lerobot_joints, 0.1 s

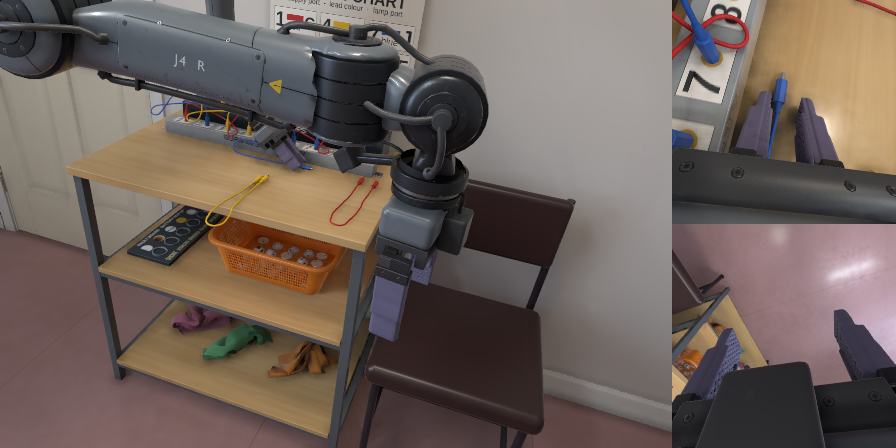R joints 19 -5 -16 71 2 -91 15, 524 -106 233, 0 0 -100, 0 -100 0, 94. L joints -33 26 -25 35 32 35 -120, 33 516 19, 70 13 -70, 19 -98 1, 26. Torso joints 696. Base. Camera 617 -513 564, -34 78 -52, 89 45 9
{"right_j1.pos": 18.8, "right_j2.pos": -5.4, "right_j3.pos": -15.7, "right_j4.pos": 71.0, "right_j5.pos": 1.8, "right_j6.pos": -90.5, "right_j7.pos": 14.8, "right_grip.pos": 100, "left_j1.pos": -32.7, "left_j2.pos": 26.5, "left_j3.pos": -24.8, "left_j4.pos": 34.6, "left_j5.pos": 31.6, "left_j6.pos": 35.1, "left_j7.pos": -119.9, "left_grip.pos": 28, "t1.pos": 695.7, "forward.pos": 0.0, "left.pos": 0.0, "turn_left.pos": 0.0}

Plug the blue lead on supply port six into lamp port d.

{"right_j1.pos": 18.7, "right_j2.pos": -5.4, "right_j3.pos": -15.7, "right_j4.pos": 71.1, "right_j5.pos": 1.8, "right_j6.pos": -90.6, "right_j7.pos": 14.8, "right_grip.pos": 100, "left_j1.pos": -36.9, "left_j2.pos": 29.4, "left_j3.pos": -25.6, "left_j4.pos": 42.1, "left_j5.pos": 32.9, "left_j6.pos": 30.8, "left_j7.pos": -118.8, "left_grip.pos": 49, "t1.pos": 695.7, "forward.pos": 0.0, "left.pos": 0.0, "turn_left.pos": 0.0}
